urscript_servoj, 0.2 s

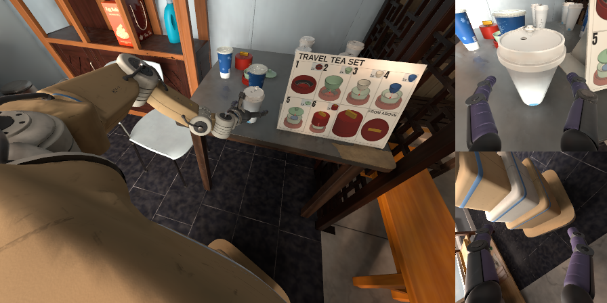R joints 11 65 -30 111 -79 11 150, 173 -283 723, -28 60 -75, 75 -35 -56, 126, tips 0 -74 146, 0 74 147. L joints 80 44 -125 92 25 -55 -170, 617 345 839, 94 14 -32, 15 -99 1, 125, tips 0 71 146, 0 -71 146. Torso joints 424. Base. Camera 88 46 1287, 49 39 -78, 62 -78 0
servoj([0.1926, 1.1333, -0.5267, 1.9365, -1.3738, 0.1895, 2.6100]) # right
rq_move(0) # right
set_thumb([0.000, -0.074, 0.146]) # right
set_index([0.000, 0.074, 0.147]) # right
servoj([1.4049, 0.7680, -2.1749, 1.6030, 0.4319, -0.9668, -2.9651]) # left
rq_move(2) # left
set_thumb([0.000, 0.071, 0.146]) # left
set_index([0.000, -0.071, 0.146]) # left
set_torso([0.424])
set_base([0.000, 0.000, 0.0000])

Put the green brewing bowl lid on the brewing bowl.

servoj([1.4677, 0.8836, -2.0850, 1.8070, 0.2179, -1.0212, -2.9227]) # left
rq_move(3) # left
set_base([0.000, 0.000, -0.0001])
